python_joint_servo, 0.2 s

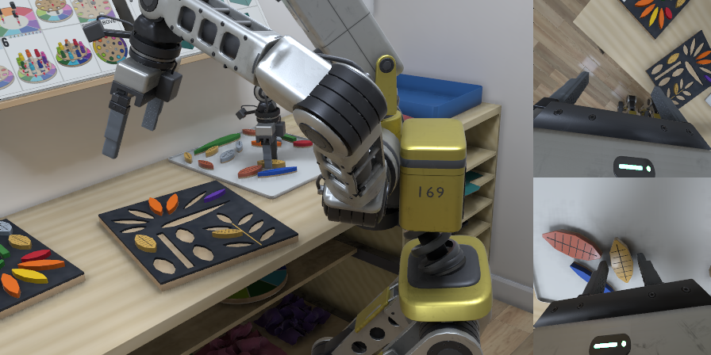R joints 97 88 -102 96 -91 85 10, 365 -499 23, 0 0 -100, -3 -100 0, 51. L joints 7 131 30 100 -49 89 -156, 365 319 386, 40 -2 -91, -5 -100 0, 110. Torso joints 283. Base. Camera -46 1120 668, 24 -89 -38, -97 -23 -7
right.servo_j([1.701, 1.541, -1.786, 1.683, -1.580, 1.488, 0.169])
right.gripper.move(0.051)
left.servo_j([0.119, 2.288, 0.518, 1.743, -0.860, 1.553, -2.724])
left.gripper.move(0.110)
torso.move(0.283)
base.move(0.000, 0.000, 0.000)

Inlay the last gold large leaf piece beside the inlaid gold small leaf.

right.servo_j([1.702, 1.540, -1.786, 1.683, -1.580, 1.489, 0.169])
right.gripper.move(0.025)
